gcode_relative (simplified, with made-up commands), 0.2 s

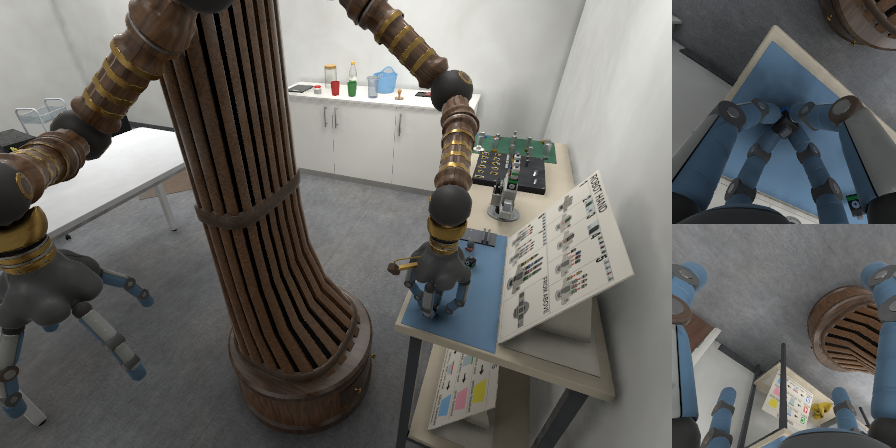R 50 -640 980, 0 0 -100, 0 100 0, 195, tips 0 -110 179, 109 0 179, 0 109 179, -109 0 179. L 521 -166 806, 0 1 -100, -99 11 0, 22, tips 0 22 179, 19 0 180, 0 -20 179, -20 0 180. Base. Camera 581 -784 1448, -37 74 -56, 90 43 -3

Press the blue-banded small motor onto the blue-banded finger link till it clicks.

T2 G91 G1 X0.0 Y0.0 Z0.0 A0.0 B0.0 C0.0 S2.9
T2 M100 (thumb) 0.0 -20.4 -12.2
T2 M100 (index) -28.6 0.0 -19.5
T2 M100 (middle) 0.3 28.7 -19.4
T2 M100 (ring) 28.7 0.0 -19.4
